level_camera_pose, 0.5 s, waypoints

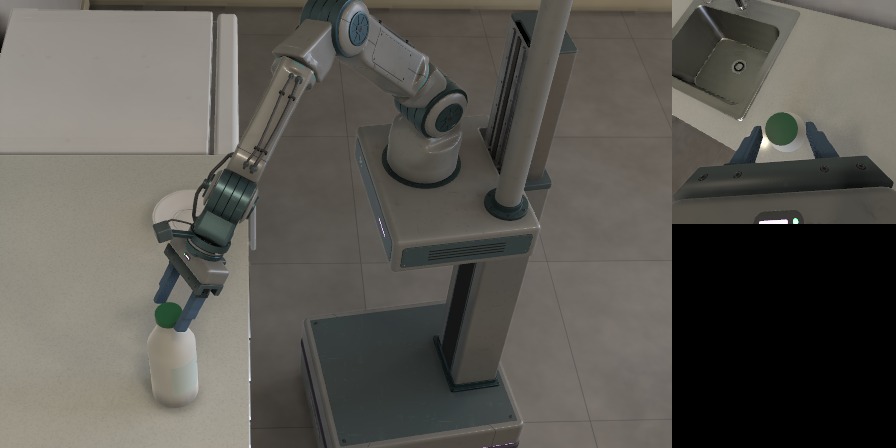R -189 1329 1070, -41 85 -34, -55 6 83, 62. Camera 1545, 4 72 69, 100 -6 0
R453832518459585466445506583062

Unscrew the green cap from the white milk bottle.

R451831516457587476451500587062
